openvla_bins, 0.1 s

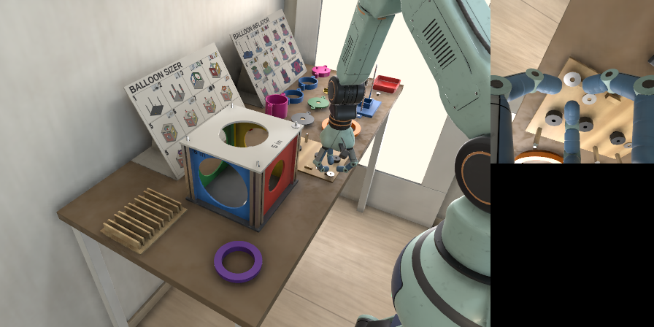R 253 15 1064, 0 80 61, -86 -31 41, 26, tips 0 -21 132, 18 10 133, -18 10 133. Base. Camera 690, 0 -80 -60

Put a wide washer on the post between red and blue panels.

128 131 130 128 128 128 46 128 128 128 128 128 128 128 128 128 128 128 128
